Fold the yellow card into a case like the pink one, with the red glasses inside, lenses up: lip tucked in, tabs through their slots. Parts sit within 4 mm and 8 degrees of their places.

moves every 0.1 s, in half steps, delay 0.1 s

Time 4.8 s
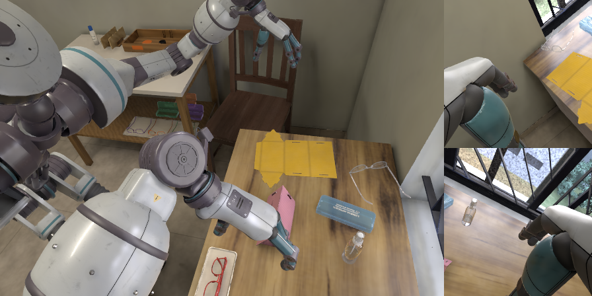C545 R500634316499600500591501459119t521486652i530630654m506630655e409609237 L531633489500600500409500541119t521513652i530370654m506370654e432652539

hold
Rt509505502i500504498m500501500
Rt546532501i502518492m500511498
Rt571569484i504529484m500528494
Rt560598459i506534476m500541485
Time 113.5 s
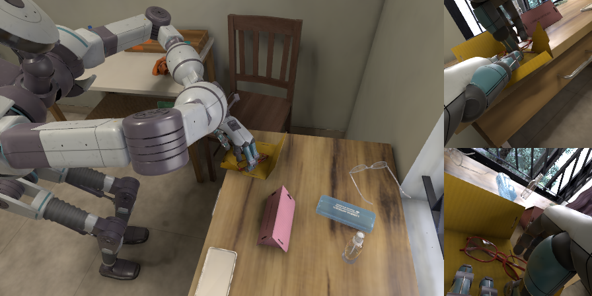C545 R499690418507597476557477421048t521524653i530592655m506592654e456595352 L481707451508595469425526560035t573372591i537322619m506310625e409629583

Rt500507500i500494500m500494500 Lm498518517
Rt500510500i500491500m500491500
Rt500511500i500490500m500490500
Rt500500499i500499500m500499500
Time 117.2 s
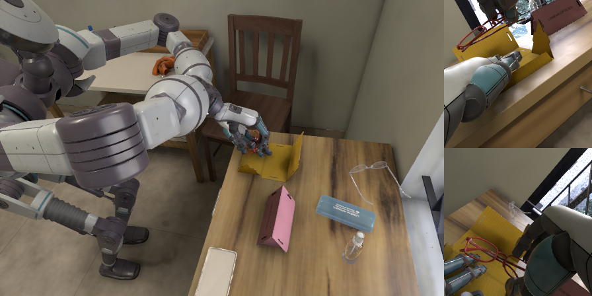C545 R506670421521597487595477479036t521530653i530585654m506586654e445575331 L495707444511595470419526552035t573372591i537322619m506311627e419634575

Lm494510510
hold
Lm494510510
Lm495510510
L498510501503498508500
L496502501502500503500e503488500
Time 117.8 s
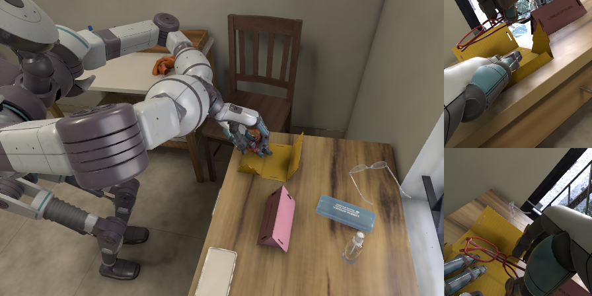C545 R506670421521597487595477479036t521530653i530585654m506586654e445575331 L495707444511595470419526552035t573372591i537322619m506311626e419634575

L495498506502506503500e504474502
L495494514503510508500
L491490524504516512500m499506507
L483484531504520515500m500505506
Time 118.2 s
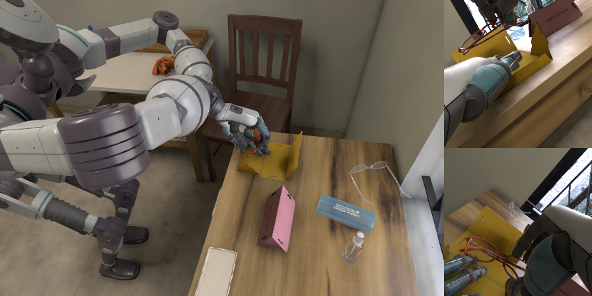C545 R507670421520597487595477479036t521530653i530585654m506586654e445575331 L494706445512595470421527555033t573372591i537322619m502314630e418631576

L467480533505516514500m501504504
L450478531506508511500m502502502
L439476526506502511500m502499499
L441476525507500510500m503495495
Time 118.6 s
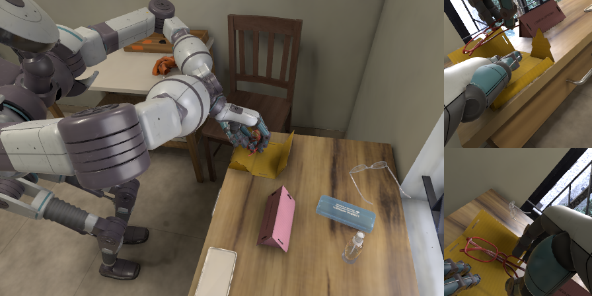C545 R507671421520597488595477479036t521530653i530585654m506586654e445575331 L487702452501596472426520564031t573372591i537322619m502318634e415619580

L447474520509500511500m503494493
L455474520511500514500m502495494
Rt501505499m500497499 L462478516510500513500e489472506
L473484513507500510500
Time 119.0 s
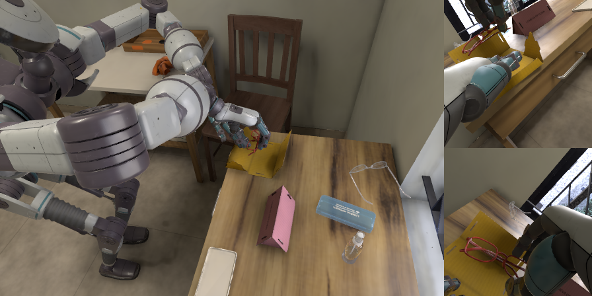C545 R506670421520597488595477479036t521530653i530585654m506586654e445575331 L476697457494597478425511565034t573372591i537322619m506312627e409615584

L486490508505500506500
L494496502
hold
hold
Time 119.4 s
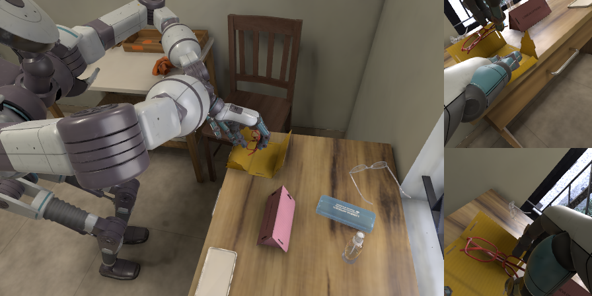C545 R506670421520597487595477479035t522529653i530585654m506586654e445575331 L471695459490598481425505565035t573372591i537322619m506311626e407612585

hold
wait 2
L498498501
hold
hold
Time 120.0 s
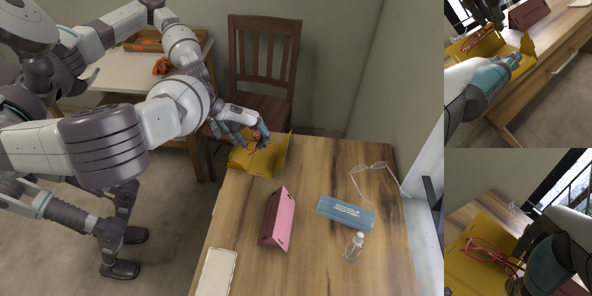C545 R507671421520597487595477479035t522529653i530585654m506586654e445575331 L471694459490598481425505566035t573372591i537322619m506311626e407612585

hold
L490496507500504500500
L478494517500506500500
L460494523499506498500
L448498525
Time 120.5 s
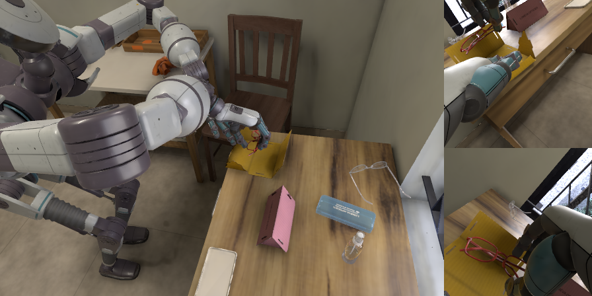C545 R507671421520597488595477479035t522529653i530585654m506586654e445575331 L469694460489598482426505567035t573372591i537322619m506311626e405612587

L452510519
L466520511
L491522502
L514516495
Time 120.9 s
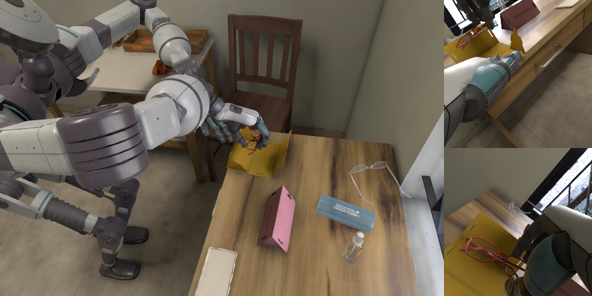C545 R506670421521597488595477479035t522529653i530585654m506586654e445575331 L461695464490598481427506568035t573372591i537322619m506311626e396614591

L528510491
L531504488e532492486
L533500490
L534500489
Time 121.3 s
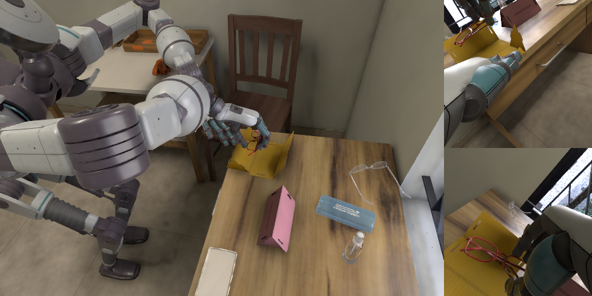C545 R507671421520597487595477479035t522529653i530585654m506586654e445575331 L464698463490598481427505568035t573372591i537322619m506310625e400614589

R500500500 L534500489
L531502488
L526500491
L520500493
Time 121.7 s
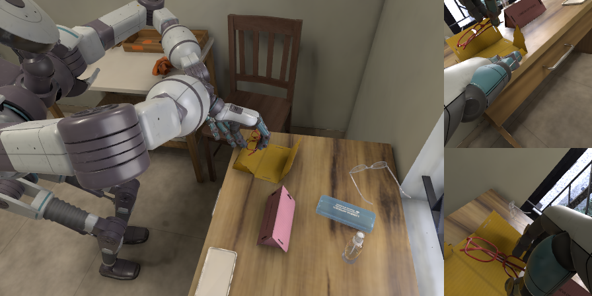C545 R506671421520597487595477479035t522529653i530585654m506586654e445575331 L470698461490598481427505568035t573372591i537322619m506310625e406613586

hold
hold
L500500500
hold
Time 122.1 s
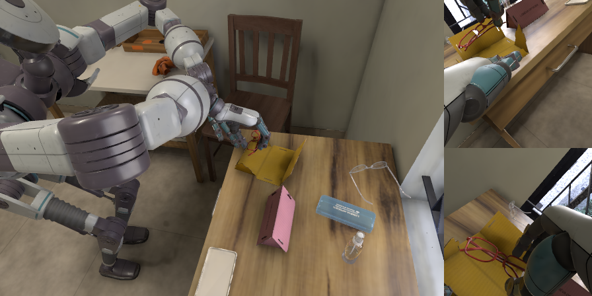C545 R507671421520597487595477479035t522529653i530585654m506586654e445575331 L474698460490598481427505568035t573372591i537322619m506310625e408613585

hold
L505498506500506500500m500500501
L508496514500512500500
L513494520501516502500
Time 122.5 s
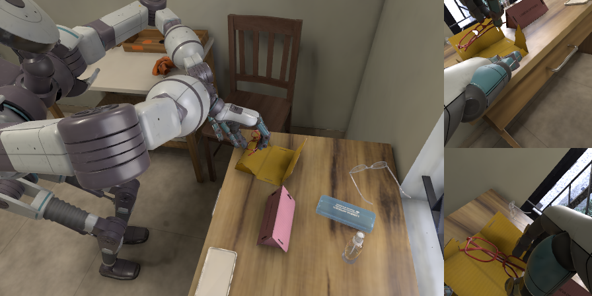C545 R506671421520597487595477479035t522529653i530585654m506586654e445575331 L474698460490598481428506569035t573372591i537322619m506310625e408613585

L515494523501518502500m500500499
L517492519500516500500m500500499
L517494515500510500500m500500499e503492498
L513502507
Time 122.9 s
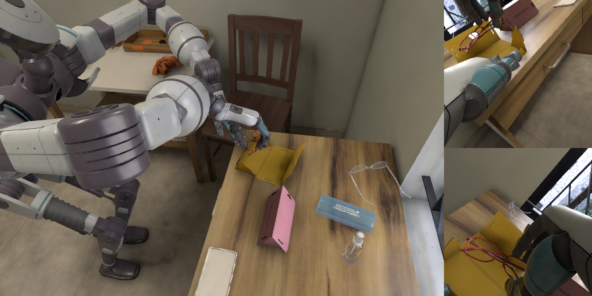C545 R507671421520597487595477479035t522529653i530585654m506586654e445575331 L477696464487598483437505578035t573372591i537322619m506310626e408611585

L508510501500502500500
L507514500497500500500
L508514497496500498500
L508514497496500498500
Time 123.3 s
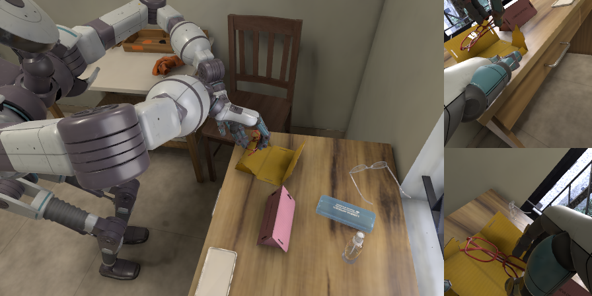C545 R506671421520597487595477479035t522529653i530585654m506586654e445575331 L479697465487598483439506579035t573372591i537322619m506310625e409611584

Rt499505500 L506514495498500497500
L505514496496500495500
L505516496495500496500m500501502
L504516499495500496500
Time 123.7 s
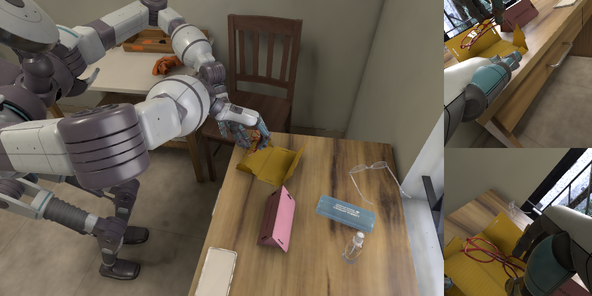C545 R506671421520597487595477479036t521529654i530585654m506585654e445575331 L481700464490597480439510579035t573372591i537322619m506310624e409613584

L503516498495500496500
L502518499495500496500
L502518499495500496500m499503503
L500520500495500496500
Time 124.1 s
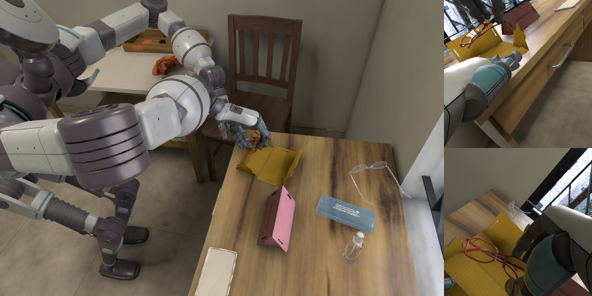C545 R506671421520597487595477479036t521529654i530585654m506585654e445575331 L481703463493597475439516578036t573372591i537322619m507309624e408615585

L500520500496500498500m499503503
L500518500499500498500m499504504
L500516500499500498500m499505506
hold
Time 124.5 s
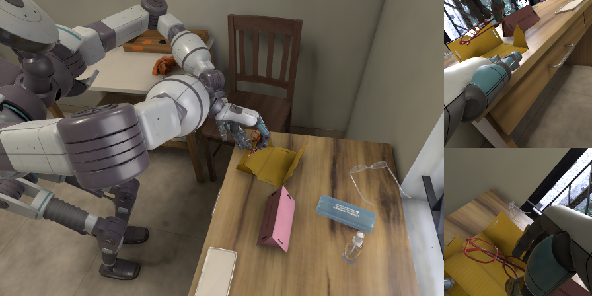C545 R506671421520597487595477479036t521529654i530585654m506585654e445575331 L482706463496596472440521577036t573372591i537322619m507308622e408618585

hold
L500504500m499507508
Lm499507509
Lm499508509
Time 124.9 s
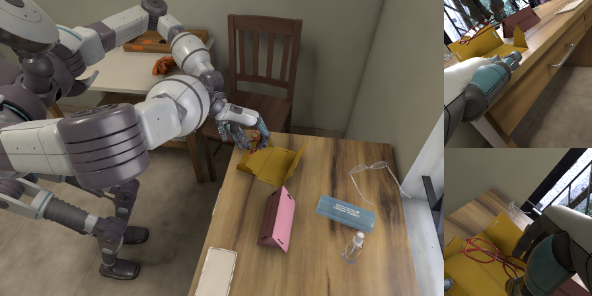C545 R506671421520597487595477479036t521529654i530585654m506585654e445575331 L482707463498595470440523577036t573372591i537322619m507308622e407619585

L501500502504502505500
Rt501506499m501498500 L502496503505504506500m498508509e509490496
L504488505506504508500
L502482506508504507500
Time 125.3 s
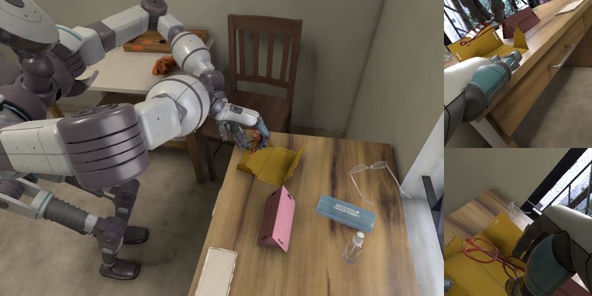C545 R506671421520597487595477479036t521529654i530585654m506586654e445575331 L482706463497595470441522578035t573372591i537322619m506310625e407618585

L499478506509504508500m499506506
L496476505510502510500m499505505
L496472505512500509500
L498470504510500507500m500499498
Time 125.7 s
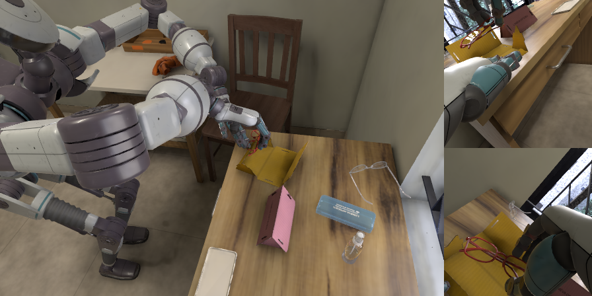C545 R506671421520597487595477479036t521529654i530585654m507586655e445575331 L482702464492597475442516580032t573372591i537322619m506316632e408616585

L500470503509500506500m501495494
L503474500508500507500m501494493e511478494
L506480498506500505500
L509486496505500504500m500498498
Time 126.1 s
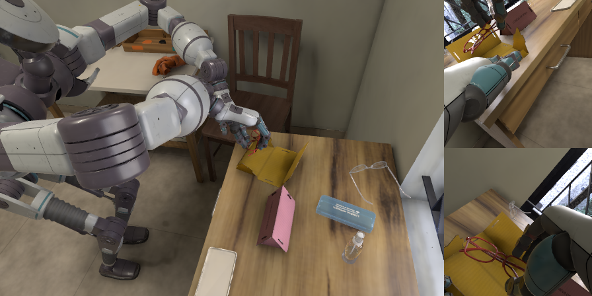C545 R506671421520597487595477479036t521529654i530585654m507586655e445575331 L481697465489597481442509581033t573372591i537322619m506314629e409612584

hold
L503498498501500502500
hold
hold
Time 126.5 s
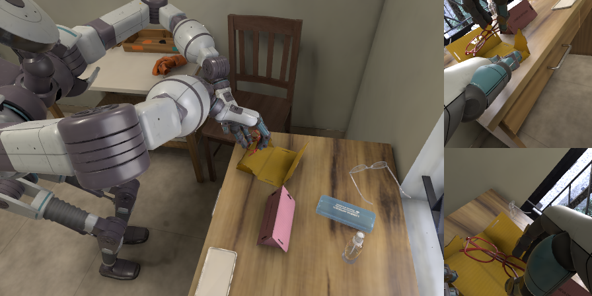C545 R507671421520597487595477479036t521529654i530585654m507586655e445575331 L483694465486598484441505581035t573372591i537322619m506311625e411610583

L503504500
L504506502500502500500
L506510501
L506512501
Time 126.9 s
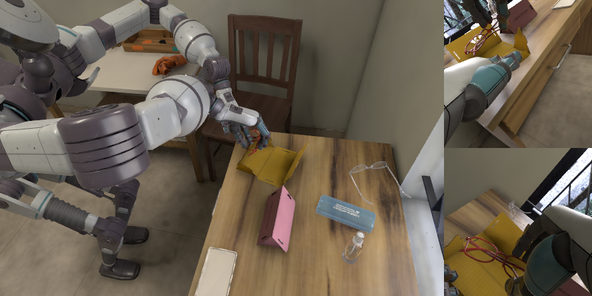C545 R506671421520597487595477479036t521529654i530585654m507586655e445575331 L483695465486598484442505581035t573372591i537322619m506311625e412610583

L504514499499500498500
L503512498
L503512498497500500500m500501502
L505514496497500500500m500502503
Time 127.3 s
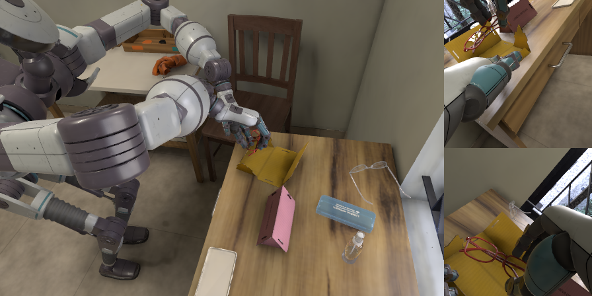C545 R506671421520597487595477479036t521529654i530585654m507586655e445575331 L484697465487598483442506581036t573372591i537322619m506309624e412612582

L503516498496500498500
L502514499496500495500
L500514500496500495500
L500516500496500498500m500503504
